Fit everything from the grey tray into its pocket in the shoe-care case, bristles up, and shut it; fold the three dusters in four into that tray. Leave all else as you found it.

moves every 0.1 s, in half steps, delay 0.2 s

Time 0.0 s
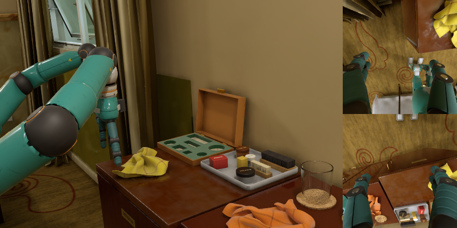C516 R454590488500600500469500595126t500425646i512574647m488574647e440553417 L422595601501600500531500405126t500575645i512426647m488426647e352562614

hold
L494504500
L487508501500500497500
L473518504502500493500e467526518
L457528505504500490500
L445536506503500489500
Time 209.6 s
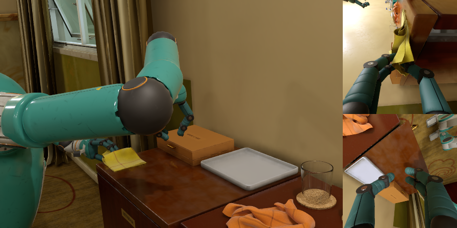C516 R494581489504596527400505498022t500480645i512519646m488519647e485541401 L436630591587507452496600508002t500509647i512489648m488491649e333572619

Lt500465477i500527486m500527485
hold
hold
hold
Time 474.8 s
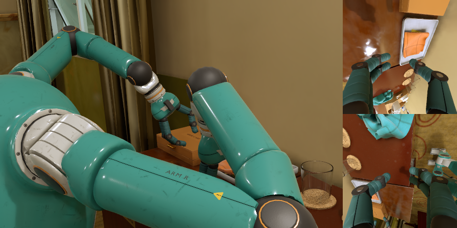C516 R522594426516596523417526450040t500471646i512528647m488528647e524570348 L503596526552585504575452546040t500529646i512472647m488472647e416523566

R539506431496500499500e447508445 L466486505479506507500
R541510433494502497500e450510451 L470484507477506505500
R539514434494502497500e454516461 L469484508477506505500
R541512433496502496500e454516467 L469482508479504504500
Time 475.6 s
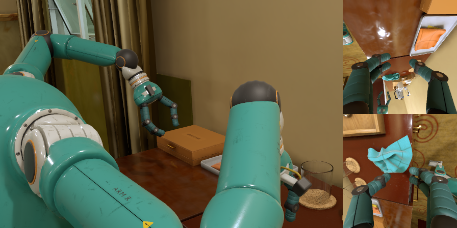C516 R539597396520597517417526450040t500471646i512528647m488528647e502567323 L488588528545585472582473551040t500529646i512472647m488472647e394525569

R528510454494502497500e476490484 L479492504484504504500
R519506471e485496490 L486494503490504501500
R510504485 L493496501
L499500501499500501500
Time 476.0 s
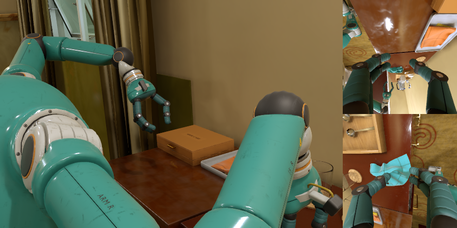C516 R546599384522597514417526450040t500471646i512528647m488528647e495569319 L483586529542581460584482551040t500529646i512472647m488472647e386527569

L500500500
hold
hold
hold
hold
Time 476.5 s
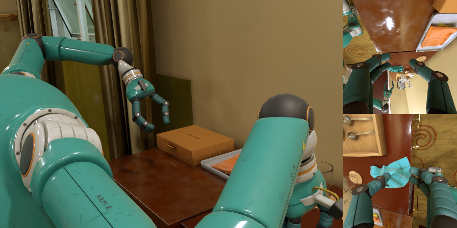C516 R547600383522597513417526450040t500471646i512528647m488528647e494569318 L482585529542581458584483551040t500529646i512472647m488472647e385526569

R500498503
hold
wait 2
R499512501503500497500t500494500i500506500m500506500
R497526503504500493500t500488500i500512500m500512500
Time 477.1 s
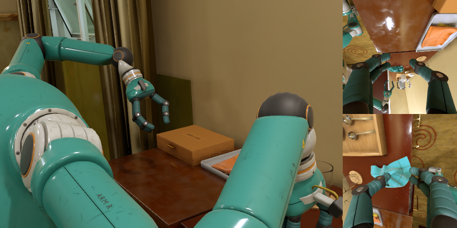C516 R547599384522597513417526450040t500471646i512528647m488528647e494568318 L482585529542581459584483551040t500529646i512472647m488472647e385526569

R494544503507500487500
R491558506510500485500
R493564507510500482500
R493566507510500482500
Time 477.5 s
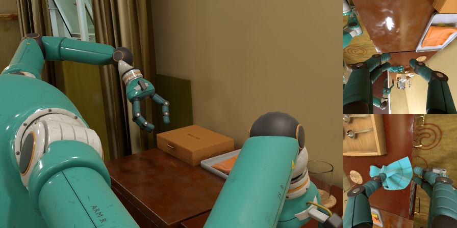C516 R546606384528594517419533451060t500461646i512538647m488538647e490574317 L482585529542581458584483551040t500529646i512472647m488472647e385526569

R493566507512500483500
R493562507510500485500
R497552506506500489500
R500544503503500494500e476528507
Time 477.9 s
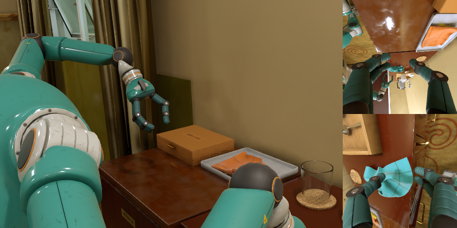C516 R545619386538589524424545454063t500459646i512540647m488540647e478586316 L482585529542581458584483551040t500529646i512472647m488472647e385526569

R503536503e486526508
R503532503e493516507
R503524503e497502500
R501518499e501490496
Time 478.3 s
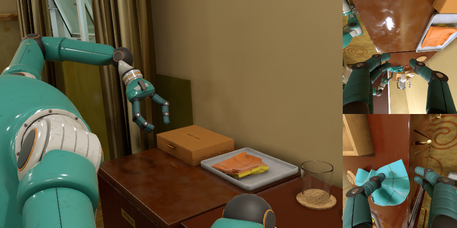C516 R545629387543586526426550455063t500459646i512540647m488540647e471593317 L482585529542581459584483551040t500529646i512472647m488472647e385527569

Re501490496
R500502500
hold
hold
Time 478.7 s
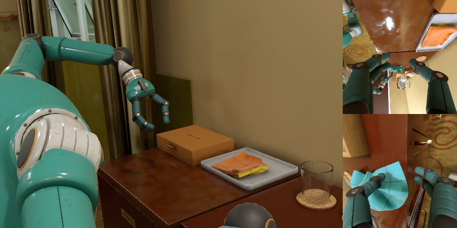C516 R546632387543586526426550455063t500459646i512540647m488540647e471592316 L482585529542581459584483551040t500529646i512472647m488472647e385527569

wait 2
R500502500
R499504499
R499504499
R499504499
R500504500
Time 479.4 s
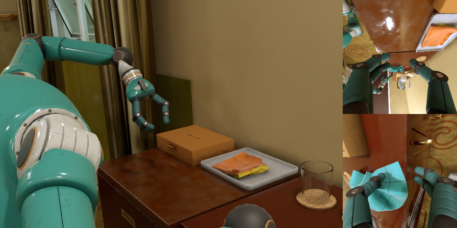C516 R545633387543586526426550455063t500459646i512540647m488540647e471592316 L482585529542581459584483551040t500529646i512472647m488472647e385527569

R500504500
R500502500
R499504499e501492496
Re503484492
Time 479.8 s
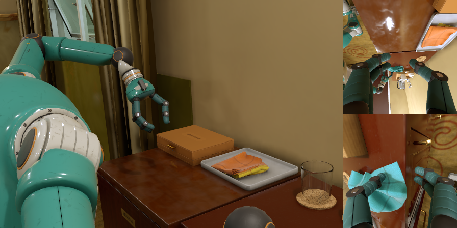C516 R545634387543586526426550455063t500459646i512540647m488540647e471592317 L482585529542581459584483551040t500529646i512472647m488472647e385527569

R497504500e504482493
Re504482493
R500504500
R500504500
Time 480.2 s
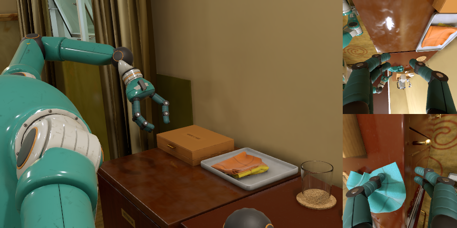C516 R545634387543586526426550455063t500459646i512540647m488540647e471590315 L482585529542581459584483551040t500529646i512472647m488472647e385527569

R500504500
R499504499
R499504499
hold
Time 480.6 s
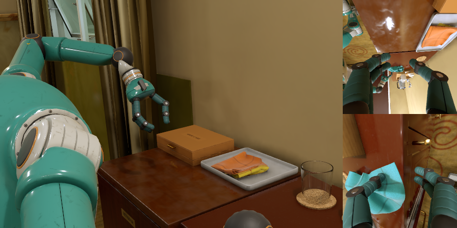C516 R545635387543586526426550455063t500459646i512540647m488540647e471589315 L482585529542581459584483551040t500529646i512472647m488472647e385527569

R499504499
R500500500
hold
hold
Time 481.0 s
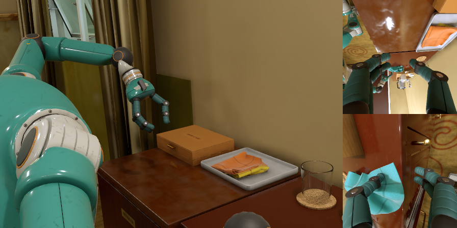C516 R545636386543586526426550455065t500458646i512540647m488540647e471589315 L482585529542581459584483551040t500529646i512472647m488472647e385527569

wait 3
R499500499t500501500
R494500497
R489500494t500502500
R486500491
